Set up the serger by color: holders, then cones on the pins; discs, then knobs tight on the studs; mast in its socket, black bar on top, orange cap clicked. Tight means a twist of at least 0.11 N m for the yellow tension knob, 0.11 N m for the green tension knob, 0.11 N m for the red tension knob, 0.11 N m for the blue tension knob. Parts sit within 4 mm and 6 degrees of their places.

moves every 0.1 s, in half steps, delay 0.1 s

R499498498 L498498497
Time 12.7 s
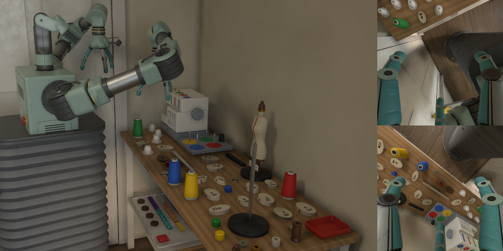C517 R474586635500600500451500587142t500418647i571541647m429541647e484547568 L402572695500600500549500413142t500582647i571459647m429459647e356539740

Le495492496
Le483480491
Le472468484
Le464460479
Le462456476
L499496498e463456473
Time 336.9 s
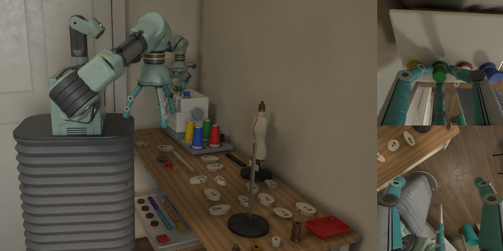C517 R478576515500600500439500421142t500418647i571541647m429541647e434553474 L493609780500600500592500460034t500525647i522488647m478487646e430560748

L497496499500346500500
L497498499500346500500
L497498499500346500500
L498498497501346502500
L498498497501346502500
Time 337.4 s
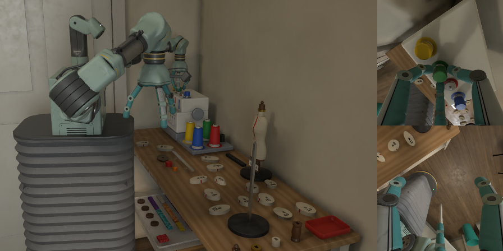C517 R478576515500600500439500421142t500418647i571541647m429541647e434553474 L492609780500600500582500557034t500525647i522488647m478487647e430562748

L499496498501346502500
L497496499500346500500
L497498499500344500500
L497498499500344500500
L496498498500346500500
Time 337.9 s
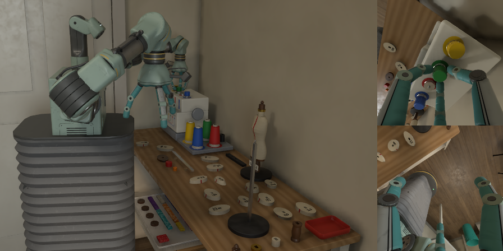C517 R478576515500600500439500421142t500418647i571541647m429541647e434553474 L493609780500600500494500600034t500525647i522488647m478487647e431564749

L496498498501346502500
L498496497501346502500
L499498498501346502500
L499496498500346500500
L497498499500346500500
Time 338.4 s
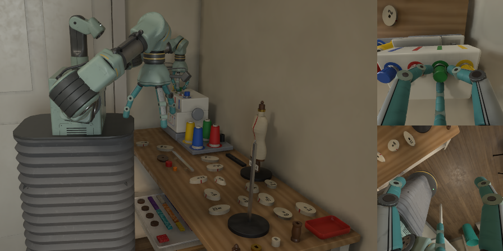C517 R478576515500600500439500421142t500418647i571541647m429541647e434553474 L493609780500600500412500547034t500525647i522488647m478487647e431566749

L497496499500346500500
L497498499500346500500
L497496499500346500500
L499498498500352500500
L498498497500390500500
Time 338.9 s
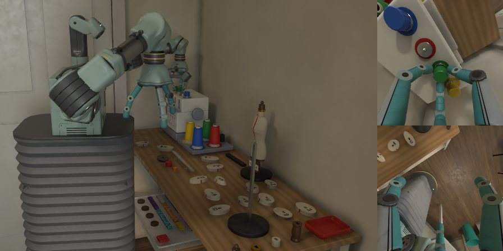C517 R478576515500600500439500421142t500418647i571541647m429541647e434553474 L492609780500600500414500449034t500525647i522488647m478487647e431569749

hold
L496496498500474500500
L497496499
hold
hold
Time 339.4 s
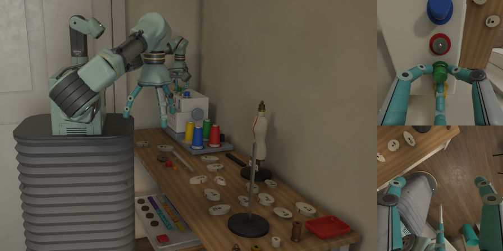C517 R478576515500600500439500421142t500418647i571541647m429541647e434553474 L492609780500600500439500421034t500525647i522488647m478487647e432569749

L499498498500502500500t500495500i496502500m504502500
L499500498500504500500t500494500i495503500m505503500
L497500499500510500500t500494500i495503500m505503500
L497500499500518500500t500499500i495503500m505503500
L497500499500536500500t500498499i498501499m502501499
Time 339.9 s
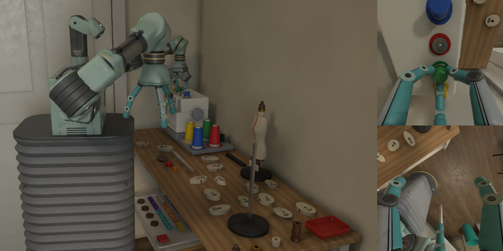C517 R478576515500600500439500421142t500418647i571541647m429541647e434553474 L492609780500600500436500423025t500521647i518490647m482489648e432569749

L497500499500556500500t500492497i492505496m509505496
L497500499500588500500t500486494i485509491m515509491
L497498499500616500500t500483492i480511488m520512488
L497498499499636498500i481511489
L499498498499646498500
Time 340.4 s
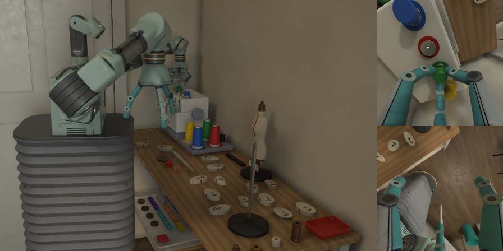C517 R478576515500600500439500421142t500418647i571541647m429541647e434553474 L492610780500600500405499470022t500519647i516491646m483490646e431568749

L499498498499650498500
L499498498501650497500
L499498498501650497500
L499498498499650498500
L499498498500650500500
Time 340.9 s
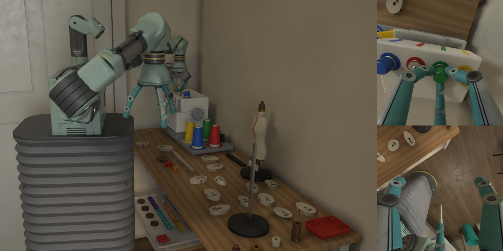C517 R478576515500600500439500421142t500418647i571541647m429541647e434553474 L492610780500600500422500563022t500519647i516491646m483490646e431566749

L499498498500650500500
L499498498499650498500
L499498498499652498500
L499498498499652498500
L499498498499652498500
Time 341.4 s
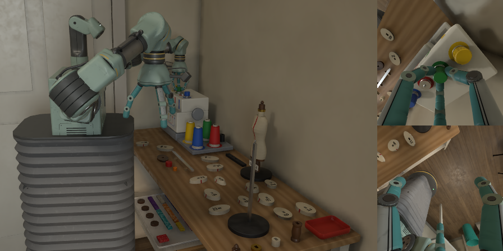C517 R478576515500600500439500421142t500418647i571541647m429541647e434553474 L492610780500600500511500599022t500519646i516491646m483490646e430564749

L499498498499650498500
L499498498499650498500
L500496496499650498500
L498498497499650498500
L498498497500650500500
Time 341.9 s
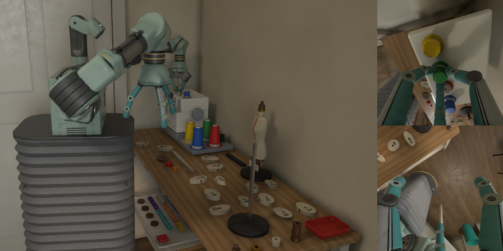C517 R478576515500600500439500421142t500418647i571541647m429541647e434553474 L492610780500600500589500545022t500519646i516491646m483490646e430562748

L498498497500650500500
L498498497500650500500
L498498497499650498500
L498498497499650498500
L498498497499650498500
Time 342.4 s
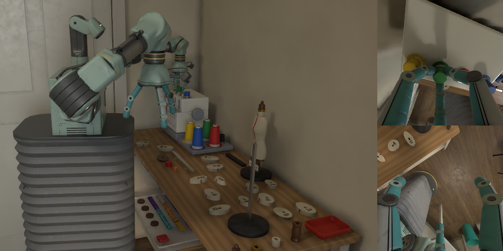C517 R478576515500600500439500421142t500418647i571541647m429541647e434553474 L492610780500600500587500450022t500519646i516491646m483490646e430561748

L498498497500650500500i481510489m518513489
L496498498500650500500
L496498498500650500500
L496498498499644498500
L497498499499606498500
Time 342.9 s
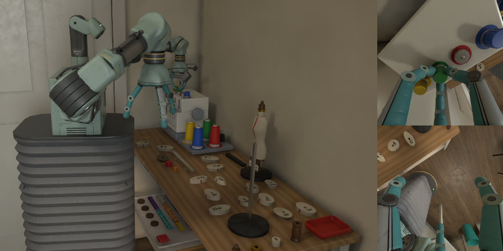C517 R479576515500600500439500421142t500418647i571541647m429541647e434553474 L493610780500600500506500400022t500519646i516491646m483490646e430559748

L497498499500564500500
hold
hold
hold
hold
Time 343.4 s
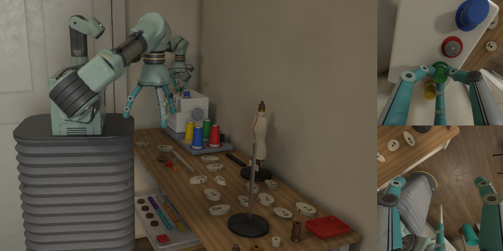C517 R478576515500600500439500421142t500418647i571541647m429541647e434553474 L493610780500600500478500402022t500519646i516491646m483490646e430559747

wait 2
L497492499500498500500t500492497i490505496m510507496
L497490499500494500500t500499500i499500500m501500500
L497488499500484500500t500502500i501499500m499499500
L497490499502468499500t500503499i502499499m498499499
L497492499502432499500t500503499i503498499m497499499
L496494498500396500500t500503500m497499500
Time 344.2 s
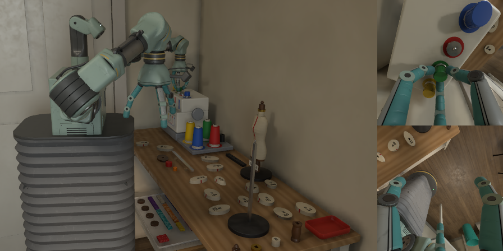C517 R478576515500600500439500421142t500418647i571541647m429541647e434553474 L493609780500600500492500400029t500523646i519489646m480489646e430558747

L496498498500366500500t500502500m498499500
L496498498500352500500i502499500
L496498498500348500500t500501500
L497498499500346500500
L497498499500346500500
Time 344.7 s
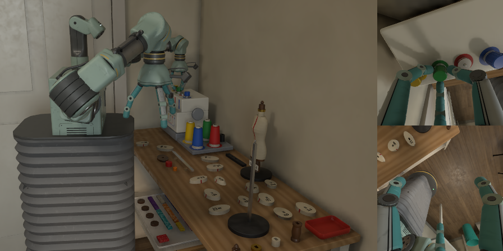C517 R478576515500600500439500421142t500418647i571541647m429541647e434553474 L492609780500600500575500434034t500525646i521488646m478488646e430560748

L497498499501346502500
L496498498501346502500
L496496498501346502500
L498496497500346500500
L499496498500346500500
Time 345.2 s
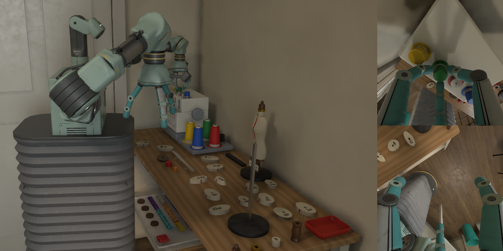C517 R478576515500600500439500421142t500418647i571541647m429541647e434553474 L492609780500600500595500530034t500525646i521488646m478488646e430562748

L497498499500346500500
L497498499501346502500
L497498499501346502500
L499498498501346502500
L497496499500344500500
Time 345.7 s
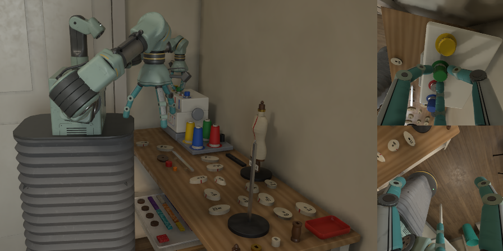C517 R478576515500600500439500421142t500418647i571541647m429541647e434553474 L492609780500600500525500597034t500525646i521488646m478488646e431564749

L496496498500344500500
L496498498500346500500
L496498498500346500500
L499498498501346502500
L499496498501346502500
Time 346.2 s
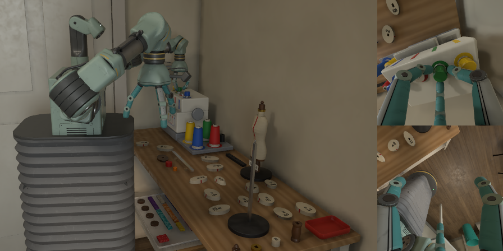C517 R478576515500600500439500421142t500418647i571541647m429541647e434553474 L492609780500600500430500571034t500525646i521488646m478488646e430566749

L499496498501346502500
L499496498500346500500
L497498499500346500500
L497498499500346500500
L497498499500346500500
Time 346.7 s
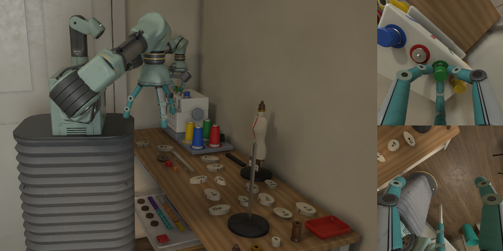C517 R478576515500600500439500421142t500418647i571541647m429541647e434553474 L492609780500600500403500477034t500525646i521488646m478488646e431568749

L497498499500352500500
L496498498500390500500
hold
L498496497500474500500
hold
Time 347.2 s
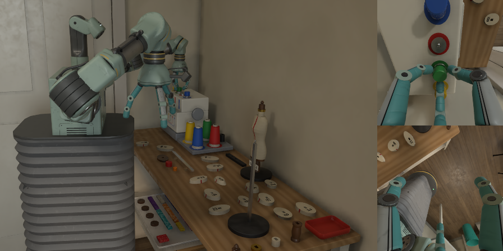C517 R478576515500600500439500421142t500418647i571541647m429541647e434553474 L492609780500600500438500421034t500525646i521488646m478488646e431570749

hold
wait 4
L498498497
hold
hold
hold
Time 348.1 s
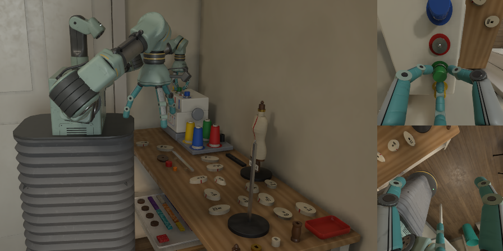C517 R478576515500600500439500421142t500418647i571541647m429541647e434553474 L492609779500600500439500421034t500525646i521488646m478488646e432570749

L496500498500502500500t500496500i497501500m503502500
L497504499500504500500t500495500i497502500m504502500
L497504499500510500500i497502500m504502500
L499502498500516500500t500495500i497502500m499500500
L498498497500534500500t500495500i499500500m499499500
L498498497500556500500t500499500m502501500
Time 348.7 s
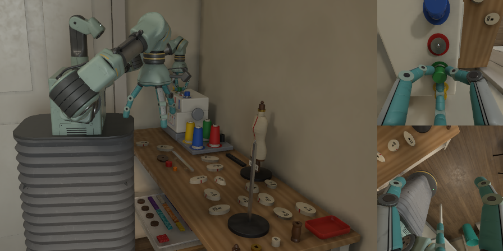C517 R478576515500600500439500421142t500418647i571541647m429541647e434553474 L492610779500600500433500426026t500519647i518489646m480489647e431570750

L497498499500590500500t500495497i493504497m511505496
L497498502499618498500t500491495i487508493m517509492
L498498501499636498500
L497496499499646498500i488506494m515507493
L497496499499648498500t500490495i486506493m516508492
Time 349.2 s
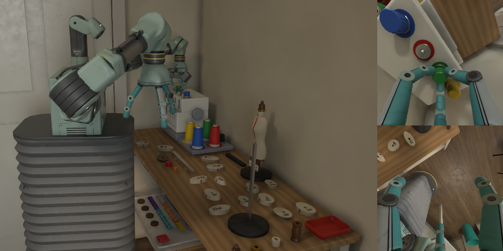C517 R478576515500600500439500421142t500418647i571541647m429541647e434553474 L492610779500600500401500489023t500518646i517491645m482490646e431569750

L497496499499650498500t500488494i484507492m518509491
L499496498499650498500t500487493i483508491m520510489
L499496498501650497500t500487494
L499496498501650497500
L499496498502650499500
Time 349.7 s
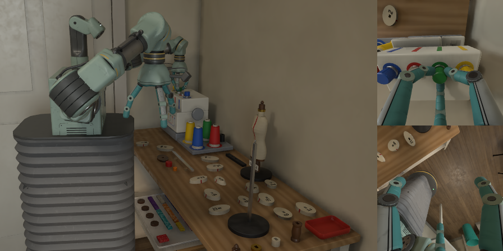C517 R478576515500600500439500421142t500418647i571541647m429541647e434553474 L492610780500600500436500577022t500518646i517491645m482490646e430566749

L501496497500650500500
L501496497500650500500
L501496497499650498500
L500496496499650498500
L500496496499652498500
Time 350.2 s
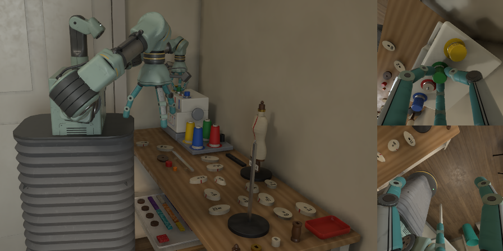C517 R478576515500600500439500421142t500418647i571541647m429541647e434553474 L492610780500600500530500595022t500518646i517491645m482490646e430564749

L500496496499650498500
L500496496499650498500
L499496494499650498500
L497496495499650498500i482507491m520509490
L497496495499650498500
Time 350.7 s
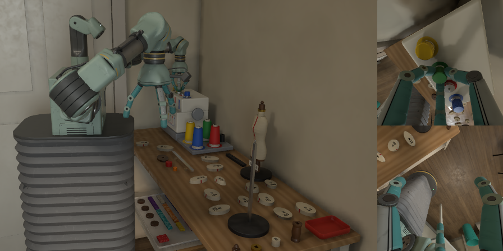C517 R478576515500600500439500421142t500418647i571541647m429541647e434553474 L493610780500600500596500527022t500518646i517491645m482490646e431562748

L497496495502650499500
L497496495502650499500
L497496495500650500500
L495496496499650498500
L495496496499650498500
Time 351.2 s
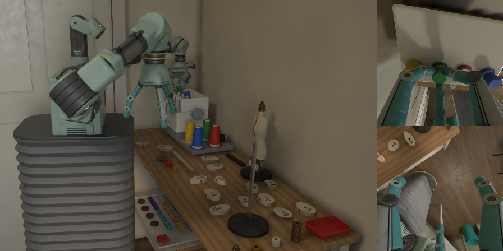C517 R478576515500600500439500421142t500418647i571541647m429541647e434553474 L493610780500600500575500434022t500517646i517490645m482490646e430561748

L495496496499650498500
L495496496500650500500
L496496498500644500500
L496496498500606500500
L497496499500564500500i482506491m520510489
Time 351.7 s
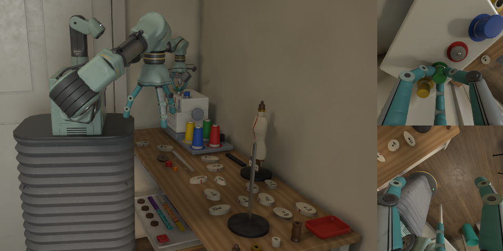C517 R478576515500600500439500421142t500418647i571541647m429541647e434553474 L493610779500600500489500401022t500517646i517490645m482490646e430559748

Lt500490495i484505493m518508491
L497496499500508500500t500493497i487503495m515507493
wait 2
L497492499500498500500t500496498i493502497m508503496
L497488499500494500500t500499500i499500500m501500500
L497486499500484500500t500501500i501499500m499499500
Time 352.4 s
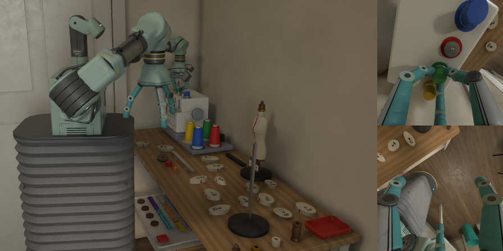C517 R478576515500600500439500421142t500418647i571541647m429541647e434553474 L492610779500600500478500402024t500518646i517490646m481489647e430559748

L497488499500468500500t500502500i502498500m498499500
L497492499500432500500t500503499i503498499m497498499
L497496499500396500500i502499500
L497498499500366500500i501500500m499499500
L497498499500352500500t500502500i501500500
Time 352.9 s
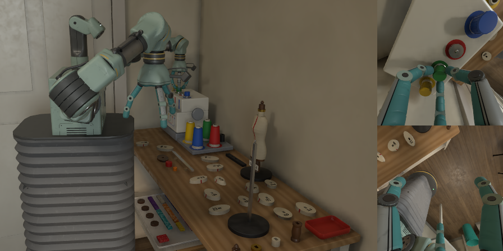C517 R478576515500600500439500421142t500418647i571541647m429541647e434553474 L492609779500600500515500401031t500522646i520488646m478487646e430559748

L496498500501348502500t500503501i501500501
L496498500501346502500
L496496500501346502500i501500501
L497496499500346500500i501500500
L497498499500346500500
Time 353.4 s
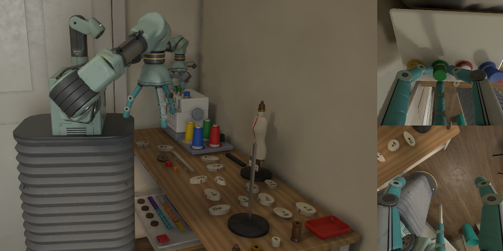C517 R478576515500600500439500421142t500418647i571541647m429541647e434553474 L492609780500600500592500460034t500525646i521488647m478487647e430561748

L499498498500346500500
L499498498501346502500
L498498497501346502500
L496496498501346502500
L496496498500346500500
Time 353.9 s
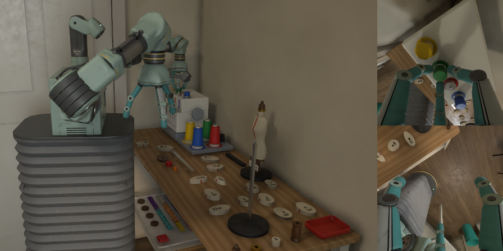C517 R478576515500600500439500421142t500418647i571541647m429541647e434553474 L492609780500600500582500557034t500525646i522487647m478487647e430563749

L497498499500346500500
L497498499500344500500
L499498498501344502500
L499498498501352502500
L499496498501392502500
